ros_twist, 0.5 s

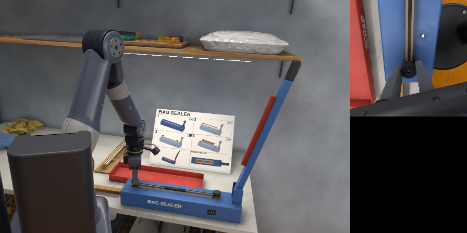R 271 -223 100, 0 0 -100, -99 17 0, 27. Base. Camera -655 -75 685, 90 -30 -32, -30 -95 5

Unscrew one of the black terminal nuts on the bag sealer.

twist: {linear: {x: 0.000, y: 0.001, z: 0.001}, angular: {x: 0.00, y: 0.00, z: -0.01}}
gripper: {position: 0.042}
cmd_vel: {linear: {x: 0.000, y: 0.000}, angular: {z: 0.000}}
